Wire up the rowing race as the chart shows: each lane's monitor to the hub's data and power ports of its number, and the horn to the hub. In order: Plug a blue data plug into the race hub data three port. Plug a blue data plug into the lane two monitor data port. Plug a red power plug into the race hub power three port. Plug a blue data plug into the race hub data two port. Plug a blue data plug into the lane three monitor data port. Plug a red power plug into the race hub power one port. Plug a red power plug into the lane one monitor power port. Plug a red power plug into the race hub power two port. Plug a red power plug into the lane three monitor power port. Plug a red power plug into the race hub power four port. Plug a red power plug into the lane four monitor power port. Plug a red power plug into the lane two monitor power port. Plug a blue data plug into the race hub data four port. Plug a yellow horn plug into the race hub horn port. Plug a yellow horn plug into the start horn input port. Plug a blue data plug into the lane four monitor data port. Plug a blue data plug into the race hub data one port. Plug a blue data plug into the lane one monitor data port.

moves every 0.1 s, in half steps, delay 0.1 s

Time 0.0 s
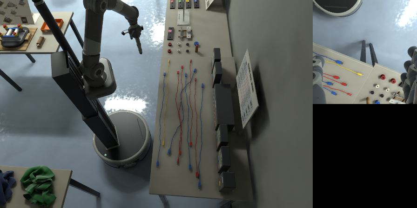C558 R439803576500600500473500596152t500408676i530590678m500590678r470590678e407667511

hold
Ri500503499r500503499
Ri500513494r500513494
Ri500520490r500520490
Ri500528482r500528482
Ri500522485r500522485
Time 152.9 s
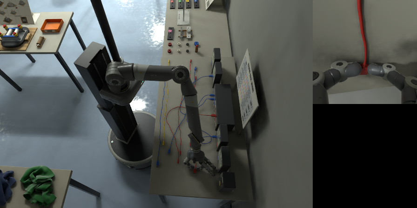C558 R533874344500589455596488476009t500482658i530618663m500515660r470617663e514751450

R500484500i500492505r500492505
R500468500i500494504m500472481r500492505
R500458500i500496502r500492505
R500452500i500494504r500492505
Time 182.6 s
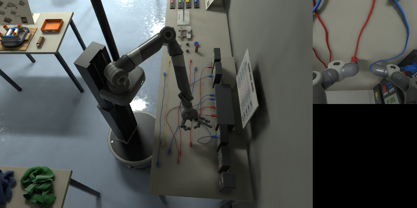C558 R533856407515589457599488510021t500477658i530624657m500521660r470625657e498734511

R491526458500510500500e523528465
R497516479
R497506495
hold
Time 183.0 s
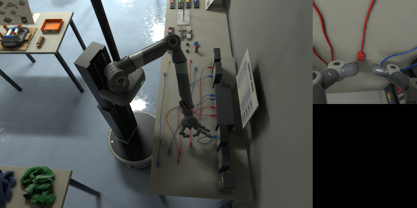C558 R531862397511589456599488502021t500477658i530624657m500521660r470625657e504739503

hold
R500520487499502498500
R501538473499504498500
R499544474e516542473
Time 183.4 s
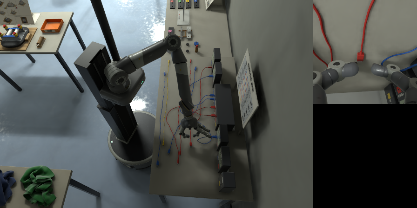C558 R531865395512589456599487501021t500477658i530624657m500521660r470625657e506743500

R500538482502502499500e511534481
R498530492e506528493
R501522497500500500500
R500516500
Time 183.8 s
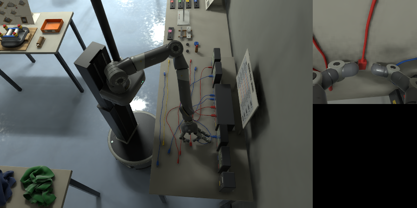C558 R530873391511589456599488499021t500477658i530624657m500521660r470625657e507750497

R500508500
hold
hold
Rt500504500m500495500
hold
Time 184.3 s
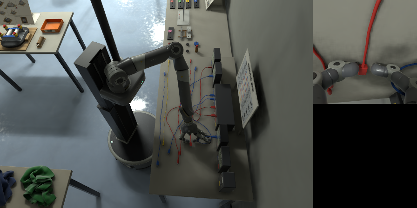C558 R531874392511589456599488499020t500478658i530624657m500521660r470625657e507750497

Rm500495500
Rt500503500m500495500
Rt500503500m500495500
Rt500503500m500495500
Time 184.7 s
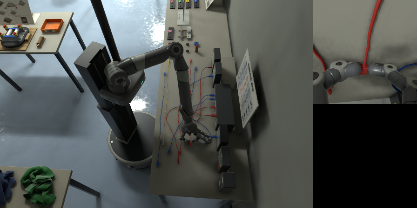C558 R531874391511589456599487499010t500481658i530624657m500515660r470625657e507750497

Rt500502498m500495497r500499501
Rt500508495i500497503m500485490r500494505
Rt500514490i500493506m500476482r500493506
Rt500513492i500491508m500479486r500493506
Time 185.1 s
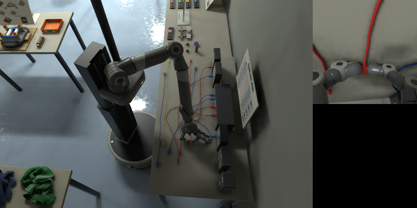C558 R531874391511589456599487499009t500481658i530623659m500514660r470622659e507750497

R500496500t500509494i500492506m500484490r500492506
R500490500t500507496i500492506m500487493r500492506
R500478500i500492505r500492506
R500464500r500492505
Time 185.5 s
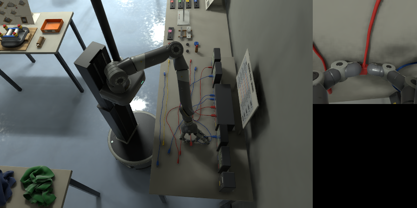C558 R531873391511589456599488499009t500481658i530611668m500514660r470614666e507749497

R500454500t500509495m500486492r500492505e494464507
R500450500r500492505e493462508
R500460500r500492504e495468503
R499480498e497484504
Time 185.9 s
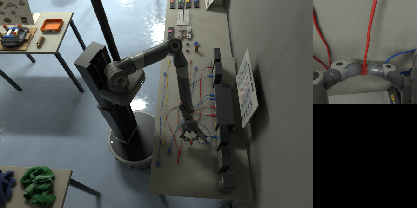C558 R531864392511589456599487499009t500482658i530602674m500514660r470605672e506742499

hold
Rr500496502
Rr500496502
R500500500i500507496r500505497
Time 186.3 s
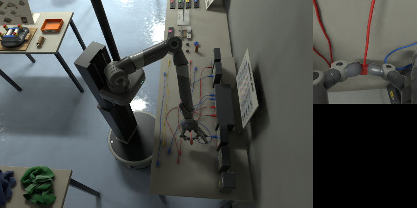C558 R531861391511589456599487499009t500482658i530602674m500514660r470597675e506740499

Rr500517490
hold
Ri500506496r500516489
Ri500506496r500515488
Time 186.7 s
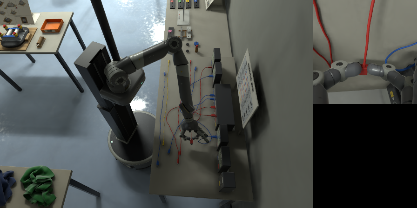C558 R531861391511589456599487499009t500482658i530606672m500514660r470609668e506740499

Ri500506496
Ri500506495
Ri500506495
hold
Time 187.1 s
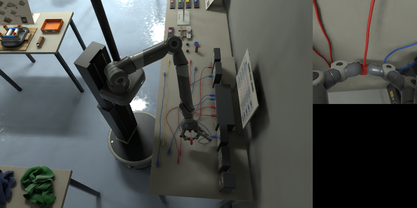C558 R531861391511589456599487499009t500482658i530611668m500514660r470623657e506740499

hold
R511494504500490500500
R524488509500480500500
R528484518501472502500
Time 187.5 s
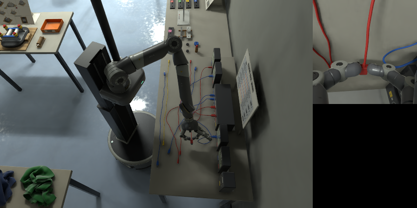C558 R532860392513589456599487505009t500482658i530610669m500514660r470624657e505740500

R528484527501466502500e489504523
R523484535500464500500e484508532
R517486541498464501500e481508535
R515490546499464503500e480508538
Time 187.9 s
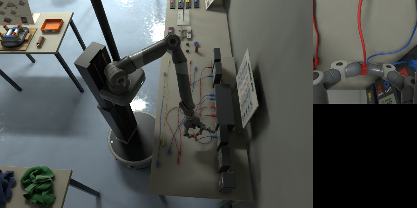C558 R538857399523589461595489530009t500482658i530610669m500514660r470624657e502740506

R513494547501464502500e481512535
R519496549500464500500
R521498550500464500500
R524498551500464500500
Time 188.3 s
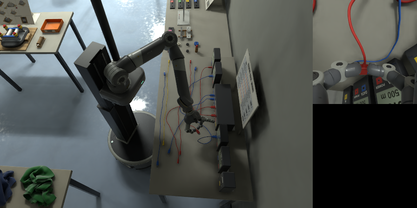C558 R542855408531589467585490552009t500482658i530610669m500514660r470624657e499742512

R527498552499462503500e483512526
R526500550499464503500e483518526
R522502552500464500500
R516500552500464500500
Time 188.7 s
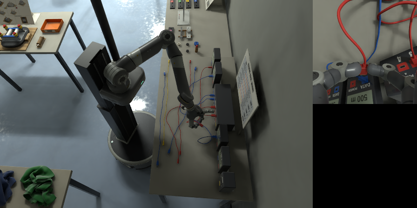C558 R548855420537590476566492574009t500482658i530610669m500514660r470624657e495745518

R511500552500464500500
R510502553500464500500e486508518
R508504554498464501500e484512518
R507502552498464501500e484510518
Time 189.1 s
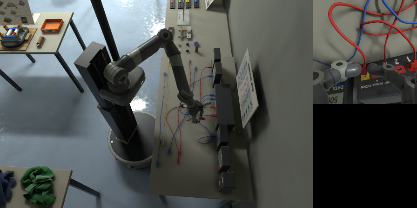C558 R551856434542590488540493592009t500482658i530610669m500514660r470624657e491747524

R509504551500464500500e490508511
R513512547500466500500e494512507
R520522542500470500500e502520504
R527530529500480500500e506526495
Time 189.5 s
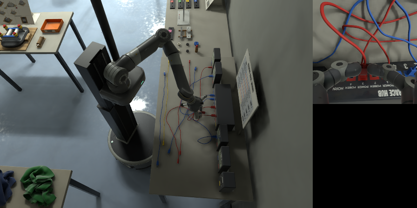C558 R554857445544590499514495599009t500482658i530610669m500514660r470624657e489750526

R527530516500488500500e508528489
R518518505
hold
hold
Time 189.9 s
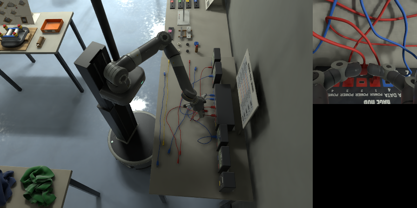C558 R559863448543590502506495600009t500482658i530610669m500514660r470624657e490754525

hold
R517500499
R535500499
R539498497
